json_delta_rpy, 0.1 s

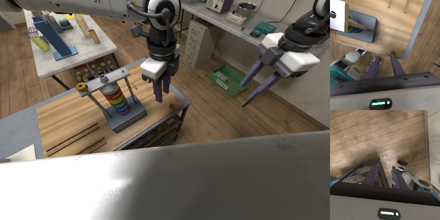R 378 -350 162, 0 0 -100, -100 -8 0, 50. L 398 -24 147, -1 1 -100, 80 -59 -1, 40. Base. Head -6 60. Camera 136 -7 485, 49 -5 -87, -10 -99 0

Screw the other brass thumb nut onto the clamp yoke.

{"left": {"position": {"x": 4.9, "y": -10.8, "z": -17.0}, "rotation": {"roll": 0.0, "pitch": 0.0, "yaw": 6.3}}}
